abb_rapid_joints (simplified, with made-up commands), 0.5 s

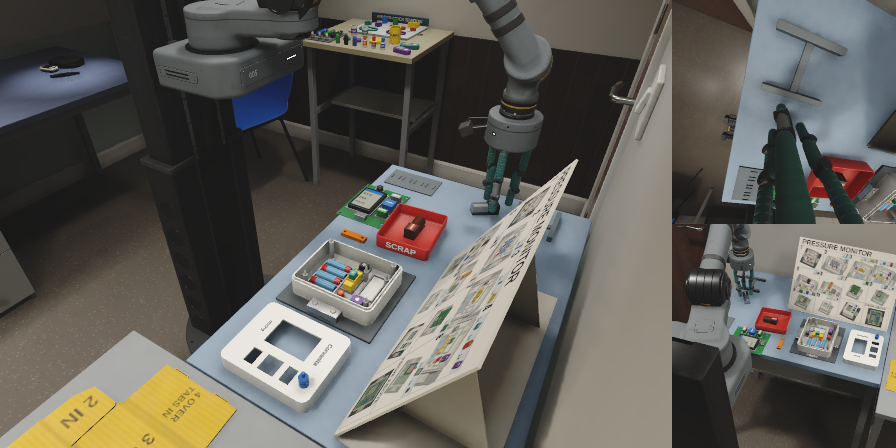R joints -19 6 70 72 -11 44 -59, 650 161 34, 0 1 -100, 87 -49 0, 38. Torso joints 868. Base. Camera 796 -723 588, -43 68 -60, 85 53 -1
MoveAbsJ [-19.4,5.8,69.9,72.0,-10.9,43.9,-58.8], v10, fine, tool0;
g_MoveTo 38.3;
Set_torso [867.6];
Set_base [0.0,0.0,0.0];

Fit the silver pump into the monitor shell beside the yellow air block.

g_MoveTo 8.3;
Set_base [0.0,0.2,0.0];
